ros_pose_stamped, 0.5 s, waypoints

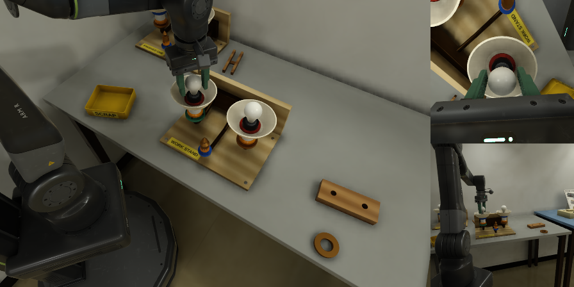R 439 113 180, 0 0 -100, -99 -11 0, 51. Camera 320 -379 661, 20 53 -83, 95 -32 2
pose: {position: {x: 0.4395, y: 0.1129, z: 0.1796}, orientation: {x: 0.746, y: -0.666, z: 0.001, w: 0.000}}
gripper: {position: 0.0514}

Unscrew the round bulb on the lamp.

pose: {position: {x: 0.4394, y: 0.1126, z: 0.1799}, orientation: {x: 0.378, y: -0.926, z: -0.001, w: -0.001}}
gripper: {position: 0.0384}
